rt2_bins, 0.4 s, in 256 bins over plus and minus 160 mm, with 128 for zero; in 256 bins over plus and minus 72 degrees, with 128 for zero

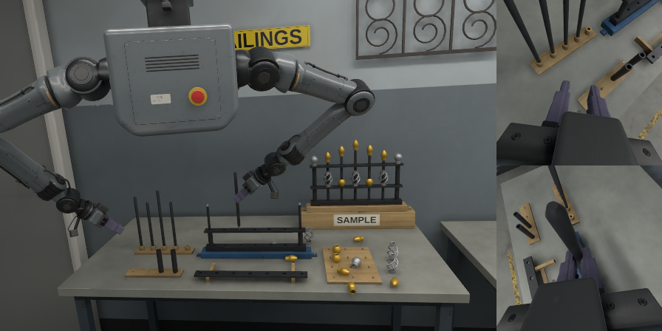R 291 -172 1005, 36 65 -67, 87 -49 0, 11. L 276 288 937, 32 -64 -70, -89 -45 0, 29. Base. Camera -1088 -66 1468, 97 -11 -24, -12 -99 -6

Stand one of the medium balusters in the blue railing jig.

0 128 128 103 128 128 128 255 128 128 128 128 128 128 177 128 128 128
